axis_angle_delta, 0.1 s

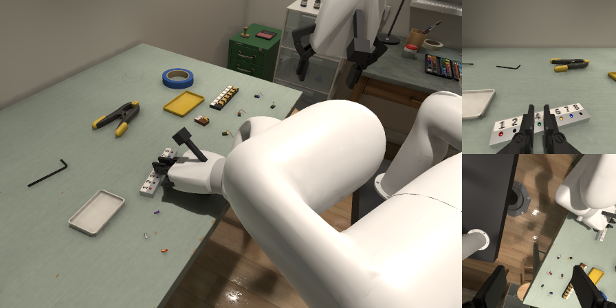R 352 -171 1108, 4 8 -100, 96 29 6, 89. L 648 -42 864, 95 -12 -29, -12 -99 0, 13. Camera 368 387 1362, 20 -72 -67, -94 -34 7

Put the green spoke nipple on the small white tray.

left position: 0.0 0.0 -0.2; rotation: 0.13 -0.99 0.02 0.3
